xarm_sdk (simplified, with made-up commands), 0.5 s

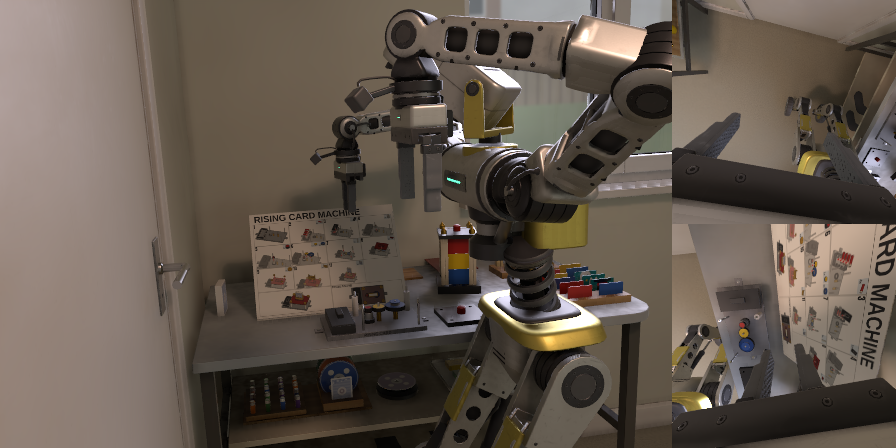R 250 -435 1051, 1 0 -100, 15 -99 0, 28. L 269 302 1179, 0 0 -100, 0 -100 0, 110. Base. Camera 480 1041 1293, -13 -97 -19, -99 14 -6
right.set_servo_cartesian([250.5, -435.2, 1050.9, 179.9, -0.4, 8.8])
right.set_gripper_position(220)
left.set_servo_cartesian([268.7, 301.9, 1178.7, 180.0, 0.0, 0.0])
left.set_gripper_position(850)
base.move(0.0, 0.0, 0.0)

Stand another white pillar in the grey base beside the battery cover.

right.set_servo_cartesian([230.9, -582.5, 1053.3, 179.8, -0.2, 8.8])
left.set_servo_cartesian([268.8, 301.4, 1178.9, 180.0, 0.0, 0.0])
